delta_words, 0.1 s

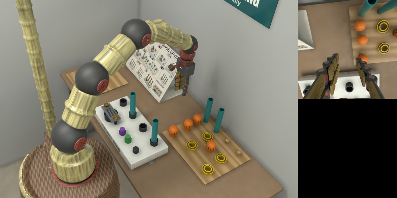R 212 1144 1291, -2 100 -1, 47 0 -88, 40. Base. Camera 2144, 3 69 73, 100 -4 0

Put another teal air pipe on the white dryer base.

R right 58 down 9 away 3 tipright 1 B500500500
